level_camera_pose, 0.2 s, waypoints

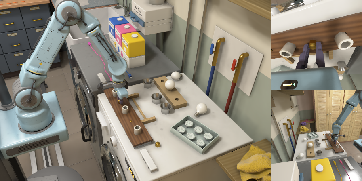R -84 829 1006, -1 100 0, -39 0 92, 20. Base. Camera 883, 0 61 79, 100 0 0
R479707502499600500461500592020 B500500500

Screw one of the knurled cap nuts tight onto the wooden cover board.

R480708502499600499509501600011
